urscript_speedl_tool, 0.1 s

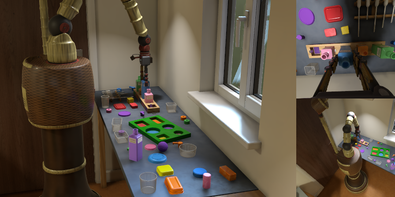R -22 714 2477, 1 100 0, -24 0 97, 47. Camera 1633, 0 32 95, 100 0 0

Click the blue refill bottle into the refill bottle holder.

speedl(in_tool([0.017, -0.005, 0.040, 0.00, 0.00, 0.00]), a=5)
rq_move(186)
